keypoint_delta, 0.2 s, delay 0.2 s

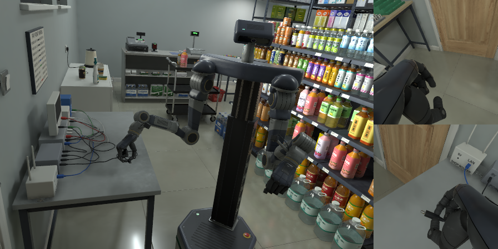R -218 682 1141, 22 93 -29, -80 0 -60, 0, tips 18 35 106, 19 56 108, 6 44 66, -9 40 59, -21 39 53. L 373 596 883, -31 94 15, 46 1 89, 10, tips 18 -29 106, 18 -65 108, 6 -44 74, -10 -40 66, -21 -39 60. Base. Camera 752, 4 37 93, 99 -10 0

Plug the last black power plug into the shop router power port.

R500497500500501500500501500t501508496i501492496m500501497r499502498l500501499 L500500500502501504497501496t500501500i500500500m500500500r500500500l500500500 B500500500
